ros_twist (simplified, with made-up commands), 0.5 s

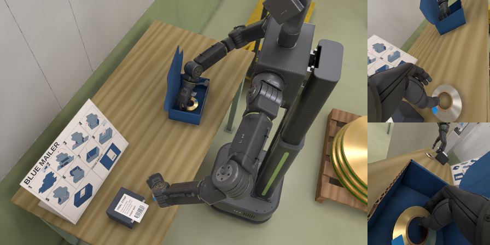R 409 29 26, -5 5 -100, 20 98 4, 18, tips 13 17 105, 18 47 107, 4 47 104, -11 42 102, -23 43 92. L 367 471 68, -1 -7 -100, -71 70 -4, 37, tips 13 -14 104, 18 -64 106, 3 -64 105, -10 -65 102, -23 -66 92. Base. Camera 114 932 1328, 18 -52 -83, -94 -33 1

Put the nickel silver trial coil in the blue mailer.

right_twist: {linear: {x: 0.000, y: -0.066, z: 0.160}, angular: {x: 0.00, y: -0.01, z: -0.02}}
right_gripper: {position: 0.041}
right_thumb: {thumb_x: 0.000, thumb_y: -0.014, thumb_z: -0.001}
right_index: {index_x: 0.000, index_y: 0.035, index_z: -0.002}
right_middle: {middle_x: 0.000, middle_y: 0.031, middle_z: 0.001}
right_ring: {ring_x: 0.000, ring_y: 0.044, ring_z: 0.000}
right_little: {little_x: 0.000, little_y: 0.043, little_z: 0.000}
left_twist: {linear: {x: 0.011, y: -0.011, z: -0.033}, angular: {x: -0.01, y: 0.00, z: 0.02}}
left_gripper: {position: 0.036}
left_thumb: {thumb_x: 0.000, thumb_y: 0.000, thumb_z: 0.000}
left_index: {index_x: 0.000, index_y: 0.000, index_z: 0.000}
left_middle: {middle_x: 0.000, middle_y: 0.000, middle_z: 0.000}
left_ring: {ring_x: 0.000, ring_y: 0.000, ring_z: 0.000}
left_little: {little_x: 0.000, little_y: 0.000, little_z: 0.000}
cmd_vel: {linear: {x: 0.000, y: 0.000}, angular: {z: 0.000}}
